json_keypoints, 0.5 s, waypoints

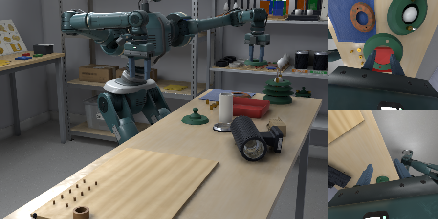R 443 -409 988, 0 0 -100, -99 -17 0, 61. L 486 293 970, 0 0 -100, 99 14 0, 39. Base. Camera 1691 -1503 1311, -69 67 -27, 70 71 -1
{"right": {"points": [443.5, -408.3, 1107.9, 483.0, -402.0, 987.8, 403.5, -415.4, 988.0]}, "left": {"points": [486.2, 293.4, 1089.9, 515.4, 297.4, 969.9, 456.6, 288.9, 970.0]}, "base": [0.0, 0.0, 0.000]}

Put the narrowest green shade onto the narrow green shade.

{"right": {"points": [443.7, -408.1, 1108.6, 483.3, -401.8, 988.6, 403.8, -415.2, 988.7]}, "left": {"points": [529.4, 406.2, 1083.8, 559.5, 416.6, 963.8, 499.5, 395.6, 963.7]}, "base": [0.0, -0.1, 0.000]}
